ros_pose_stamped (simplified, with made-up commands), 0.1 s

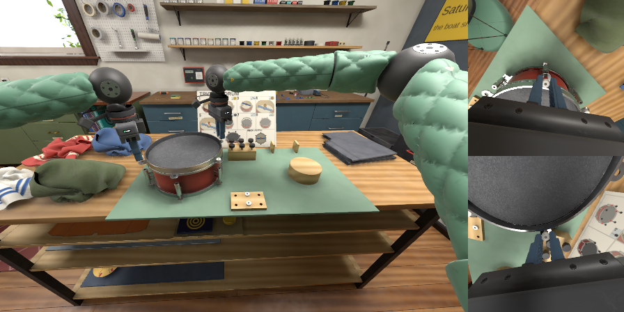R 746 69 146, 0 0 -100, 84 54 0, 15. L 581 325 146, 0 0 -100, 84 54 0, 14. Base. Head 1 32. Camera 151 5 422, 84 1 -54, 2 -100 0
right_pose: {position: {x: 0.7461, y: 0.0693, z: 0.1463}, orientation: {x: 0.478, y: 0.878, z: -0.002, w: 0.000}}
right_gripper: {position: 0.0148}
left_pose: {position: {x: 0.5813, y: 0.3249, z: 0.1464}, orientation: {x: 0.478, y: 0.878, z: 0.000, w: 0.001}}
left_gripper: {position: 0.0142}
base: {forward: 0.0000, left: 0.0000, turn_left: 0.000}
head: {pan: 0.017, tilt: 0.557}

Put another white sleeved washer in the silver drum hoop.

right_pose: {position: {x: 0.7465, y: 0.0693, z: 0.1375}, orientation: {x: 0.478, y: 0.878, z: -0.002, w: 0.000}}
right_gripper: {position: 0.0000}
left_pose: {position: {x: 0.5817, y: 0.3250, z: 0.1375}, orientation: {x: 0.478, y: 0.878, z: 0.000, w: 0.001}}
left_gripper: {position: 0.0001}
head: {pan: 0.020, tilt: 0.557}
